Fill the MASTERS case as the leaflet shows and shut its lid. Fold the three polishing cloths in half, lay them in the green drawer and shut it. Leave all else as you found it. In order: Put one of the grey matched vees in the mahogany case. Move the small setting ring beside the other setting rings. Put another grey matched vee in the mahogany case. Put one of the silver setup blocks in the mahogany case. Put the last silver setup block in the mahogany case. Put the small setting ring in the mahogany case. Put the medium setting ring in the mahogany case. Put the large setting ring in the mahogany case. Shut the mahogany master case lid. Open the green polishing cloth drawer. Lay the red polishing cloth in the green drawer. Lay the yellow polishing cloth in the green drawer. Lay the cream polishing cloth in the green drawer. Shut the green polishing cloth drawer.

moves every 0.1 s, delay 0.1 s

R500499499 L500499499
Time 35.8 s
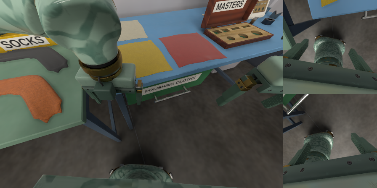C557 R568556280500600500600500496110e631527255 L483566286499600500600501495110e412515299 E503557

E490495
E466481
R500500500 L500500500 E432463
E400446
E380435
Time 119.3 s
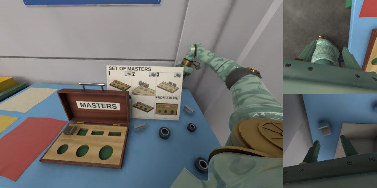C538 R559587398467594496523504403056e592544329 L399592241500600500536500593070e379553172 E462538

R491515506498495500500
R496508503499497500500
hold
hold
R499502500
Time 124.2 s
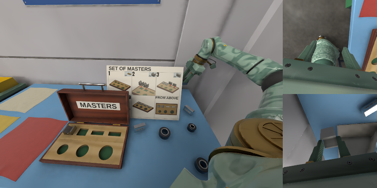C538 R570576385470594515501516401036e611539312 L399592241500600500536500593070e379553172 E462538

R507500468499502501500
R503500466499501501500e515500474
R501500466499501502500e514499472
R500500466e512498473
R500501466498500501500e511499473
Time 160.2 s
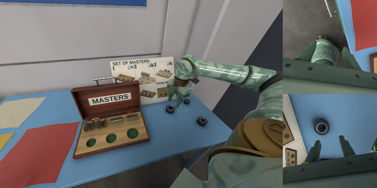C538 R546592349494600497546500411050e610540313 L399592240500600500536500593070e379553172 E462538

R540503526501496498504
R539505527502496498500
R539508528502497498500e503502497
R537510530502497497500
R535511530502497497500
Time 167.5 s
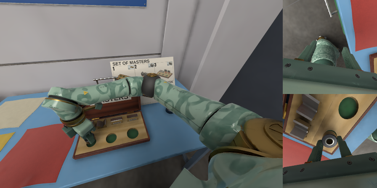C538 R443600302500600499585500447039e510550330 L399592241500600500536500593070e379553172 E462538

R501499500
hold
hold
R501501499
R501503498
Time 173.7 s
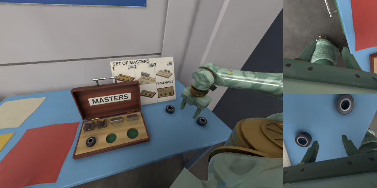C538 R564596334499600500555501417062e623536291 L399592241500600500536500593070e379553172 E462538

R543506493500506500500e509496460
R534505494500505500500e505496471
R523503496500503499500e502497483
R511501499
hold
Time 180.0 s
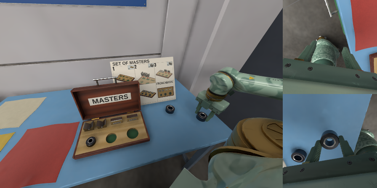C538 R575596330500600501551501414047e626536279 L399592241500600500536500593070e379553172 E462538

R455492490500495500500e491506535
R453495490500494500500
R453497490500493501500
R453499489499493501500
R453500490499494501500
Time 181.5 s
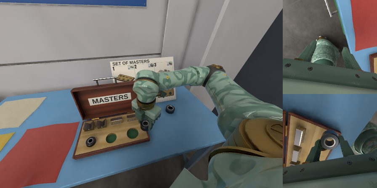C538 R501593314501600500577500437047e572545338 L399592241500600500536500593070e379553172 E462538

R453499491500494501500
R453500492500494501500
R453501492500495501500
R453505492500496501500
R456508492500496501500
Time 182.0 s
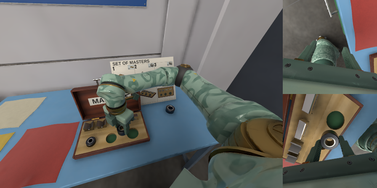C538 R476594309500600500583500445047e543546341 L399592241500600500536500593070e379553172 E462538

R470513495
R485515498
R495510500
hold
hold
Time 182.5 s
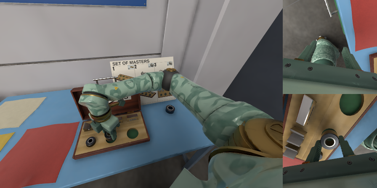C538 R464600307500600500585500447047e529549339 L399592241500600500536500593070e379553172 E462538

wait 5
R501500500
R501501500
R500503499
R500503499
R500503499
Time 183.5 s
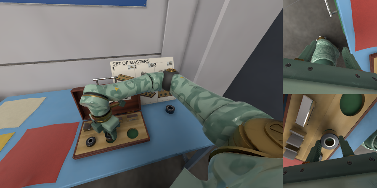C538 R464601307500600500585500447047e530550339 L399592241500600500536500593070e379553172 E462538

R500503500
R500503500
R501502499
R501502499
R501502500
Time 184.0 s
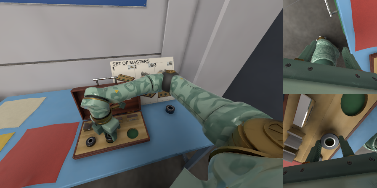C538 R464604307500600500585500447047e530551338 L399592241500600500536500593070e379553172 E462538

R500503500
R501504500
R501504499
R501502499
R501502500
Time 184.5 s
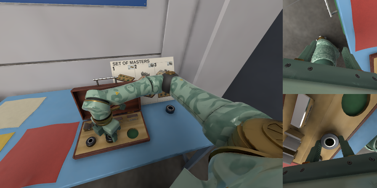C538 R464606307499600500585500447047e530552338 L399592241500600500536500593070e379553172 E462538

R501502500
R501502500
R501502500
R501504500
R501505500
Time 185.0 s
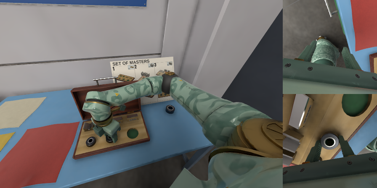C538 R464607307500600500585500447047e530553338 L399592241500600500536500593070e379553172 E462538

R501499500
hold
hold
hold
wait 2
R501500499500500500511
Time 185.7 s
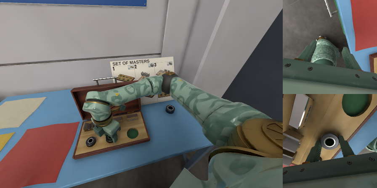C538 R464607307500600500585500447047e530553338 L399592241500600500536500593070e379553172 E462538

hold
hold
R501499500
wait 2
R499489500
R500479501501500499505
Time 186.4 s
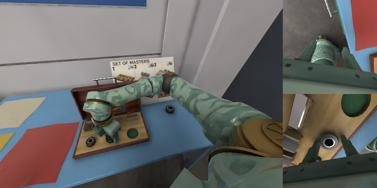C538 R464607307500600500585500447058e530553338 L399592241500600500536500593070e379553172 E462538

R508473503
R519472506500500500503
R530479510
R538489513
R541495515500501499500
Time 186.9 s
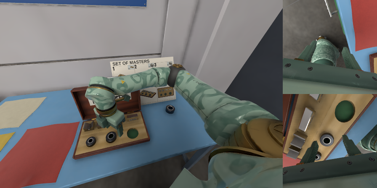C538 R471595310500600500585501447066e537545341 L399592241500600500536500593070e379553172 E462538

R541498517500502499503
R540499518500502499500
R540500519500503499500
R540500521500503500500
R538500522500503500500
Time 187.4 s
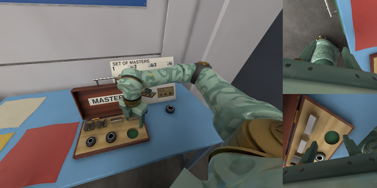C538 R493593319500600500583500444069e562543341 L399592241500600500536500593070e379553172 E462538

R538500522500503499500
R538500522500503499500
R537500523500503499500
R536500524501503499503
R537500524501504500500
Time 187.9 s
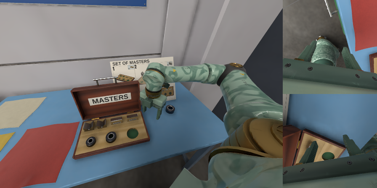C538 R516594333500600500580500439069e590542330 L399592241500600500536500593070e379553172 E462538

R537500524500504500500
R537501524500503499500
R536502524500503499500
R536504523500503499500
R534507522
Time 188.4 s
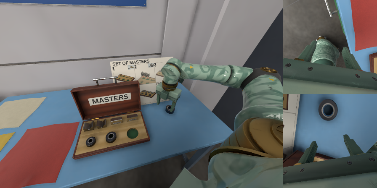C538 R534594345500600500576500435072e603541321 L399592241500600500536500593070e379553172 E462538

R525510516501501500500
R516511510
R508507505
hold
hold
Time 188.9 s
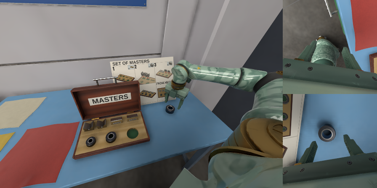C538 R546599353500600500575500433072e608542315 L399592241500600500536500593070e379553172 E462538

hold
hold
hold
R499499499
hold
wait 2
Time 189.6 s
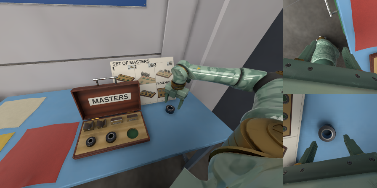C538 R546599353500600500575500433072e608542316 L399592241500600500536500593070e379553172 E462538

R499505503
R499512505
R499519504
R500522503500501500497
R500519501500501500497
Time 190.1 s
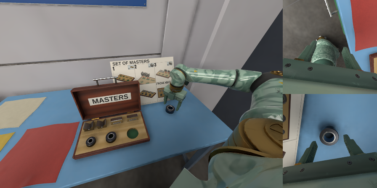C538 R545606355500600500574500433069e607542317 L399592241500600500536500593070e379553172 E462538

R500513500
R500506499
hold
hold
hold
hold
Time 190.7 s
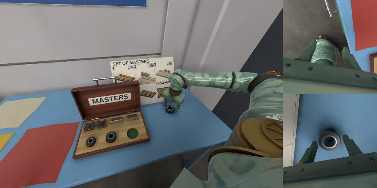C538 R545610355500600500574500433069e606543318 L399592241500600500536500593070e379553172 E462538

R500500500500500500460
R501500500500500500460
R501500500500500500460
R501499500500500500490
R500499500500500500490
R500499499500500500490
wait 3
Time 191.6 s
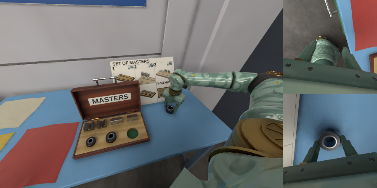C538 R545610355500600500574500433056e606543318 L399592241500600500536500593070e379553172 E462538

hold
R500489499
R499478498
R495469492500499501500
R490466485500498501500
R483471478500498500500
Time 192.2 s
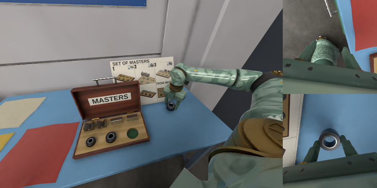C538 R544601352500600500575500434056e607542317 L399592240500600500536500593070e379553172 E462538

R476481472500498500500
R471489470500498500500
R469494470499497500500
R468498471499497500500
R466499473500497500500e475499521
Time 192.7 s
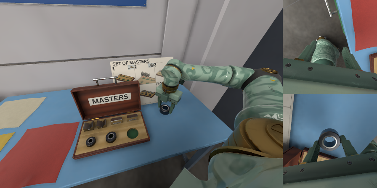C538 R530593337500600500578500437056e602542322 L399592241500600500536500593070e379553172 E462538

R465499475500496500500e468498523
R464498476500496501500
R463499477500497501500
R463499478500497500500
R463499478499497500500
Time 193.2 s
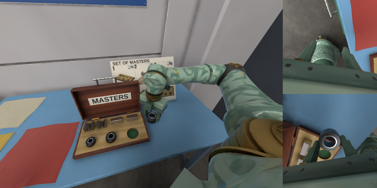C538 R508593323500600500582500443056e579542336 L399591240500600500536500593070e379553172 E462538

R462500479499497501500
R462504480500496501500
R465509482500497501500
R476513488500498501500
R488514495
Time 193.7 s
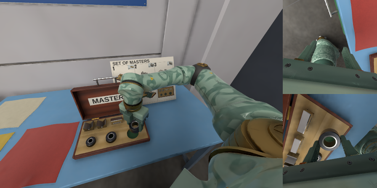C538 R490597313500600500585500447056e557545341 L399592240500600500536500593070e379553172 E462538

R496509498
R499502499500500500500
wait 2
R501499500
hold
R501499500
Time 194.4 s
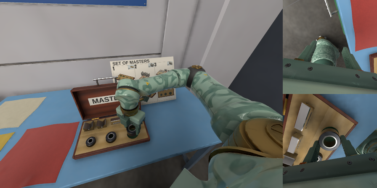C538 R489600313500600500585500447056e556547341 L399591240500600500536500593070e379553172 E462538

hold
R501499500
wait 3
R501499499
R500501499
R500502499
R500502499
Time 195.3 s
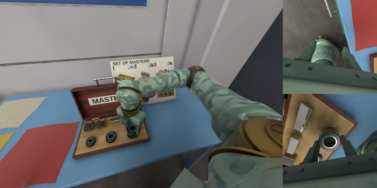C538 R489601313500600500585500447056e556547341 L399591240500600500536500593070e379553172 E462538

R500503499
R500503499
R500502499
R500502499
R501502499
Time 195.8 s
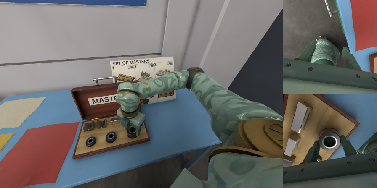C538 R489603313500600500585500447056e556549341 L399591240500600500536500593070e379553172 E462538

R501502500
R501502500
R500502499
R501502499
R501502500
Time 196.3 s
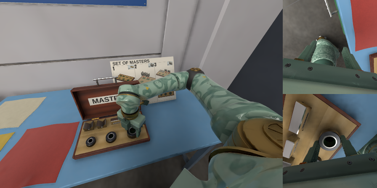C538 R489605313500600500585500447056e556550341 L399591240500600500536500593070e379553172 E462538

R500502500
R500502500
R501502499
R501502499
R501502499
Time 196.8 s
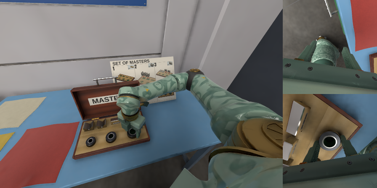C538 R489607313500600500585500447056e556551341 L399592240500600500536500593070e379553172 E462538

R501504500
hold
R501499500
hold
hold
hold
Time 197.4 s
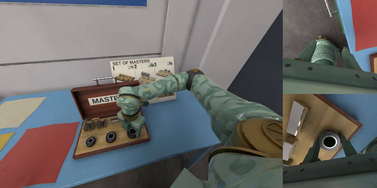C538 R489607313500600500585500447056e556551341 L399592240500600500536500593070e379553172 E462538

hold
hold
R501500499500500500510
hold
hold
R500499500
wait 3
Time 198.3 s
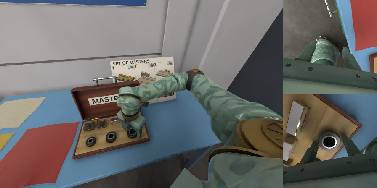C538 R489607313500600500585500447066e556551341 L399591240500600500536500593070e379553172 E462538

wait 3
R500499499
hold
hold
R500489500
R500478501
R500468501502503500500
R499462502504505499495
R497461504506508499500
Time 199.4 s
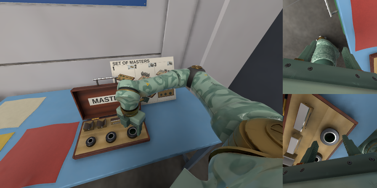C538 R489598313499600501584501446066e555546341 L399591240500600500536500593070e379553172 E462538

R493462506508511500493
R490463507509513500500
R488466508510513499496
R487467510510513499500
R485467511510513500496
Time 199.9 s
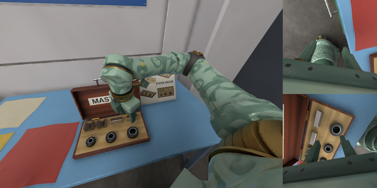C538 R484578316502599515572509431053e547531341 L399592240500600500536500593070e379553172 E462538

R485468511509513500500
R484468513509513500497
R483467517508513500500
R483467521507513501497
R482468526507513502500
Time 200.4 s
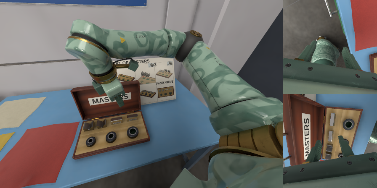C538 R476560323508595530552521417046e537516336 L399592240500600500536500593070e379553172 E462538

R481472528507512502497
R479478531507512501500
R477486533507512501497
R474494534506511502500
R473499533505508501500
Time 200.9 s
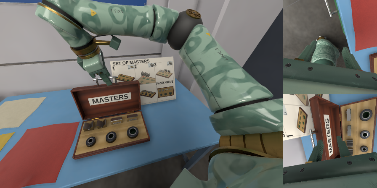C538 R463546341515591539528534410037e525505328 L399592240500600500536500593070e379553172 E462538

R478501526503505501500
R485501518502503501500
R493501509
R498501503501500500500
hold
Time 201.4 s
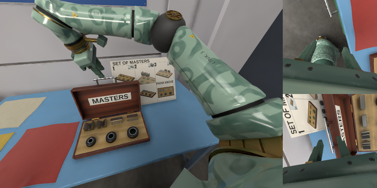C538 R455546351517590541521537409037e517507325 L399591240500600500536500593070e379553172 E462538

hold
R501505502
R502510505
R502516508
R503519509
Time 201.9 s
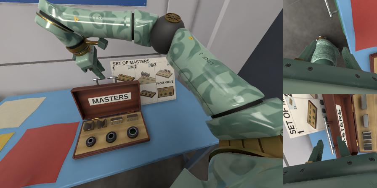C538 R455549353517590541521537410037e518509327 L399592240500600500536500593070e379553172 E462538

R504520509
R504519509
R503516507
R503511504500500501500
R502505501
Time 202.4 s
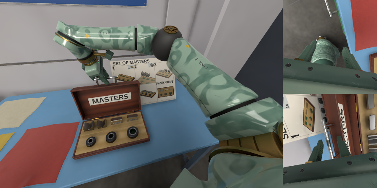C538 R457559357517590541521537410037e519515330 L399591240500600500536500593070e379553172 E462538

hold
R501502501
hold
R501502501501500500477
hold
hold
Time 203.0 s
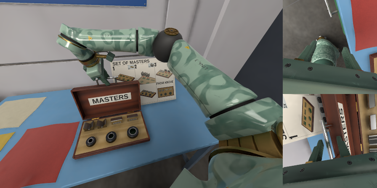C538 R457560358516589542521538410015e520516331 L399592241500600500536500593070e379553172 E462538

hold
hold
hold
hold
R502494493500500499500
